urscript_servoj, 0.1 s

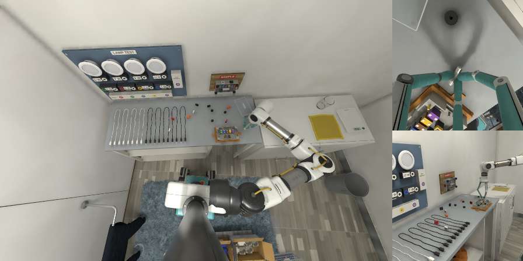R joints 74 67 -82 114 82 -82 -156, 535 -329 31, -3 7 -100, -92 -39 0, 3, tips 0 -13 199, 5 3 199, -4 3 199. Torso joints 340. Base. Camera 108 3 1041, 34 4 -94, 10 -99 0
servoj([1.2859, 1.1612, -1.4317, 1.9917, 1.4329, -1.4279, -2.7211])
rq_move(250)
set_thumb([0.000, -0.013, 0.199])
set_index([0.005, 0.003, 0.199])
set_middle([-0.004, 0.003, 0.199])
set_torso([0.340])
set_base([0.000, 0.000, 0.0000])

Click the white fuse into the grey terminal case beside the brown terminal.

servoj([1.3110, 1.1714, -1.4059, 2.1121, 1.4522, -1.4757, -2.5449])
rq_move(255)
set_thumb([0.000, -0.006, 0.198])
set_index([-0.003, -0.001, 0.197])
set_middle([0.004, -0.002, 0.196])
set_base([0.000, 0.000, 0.0001])
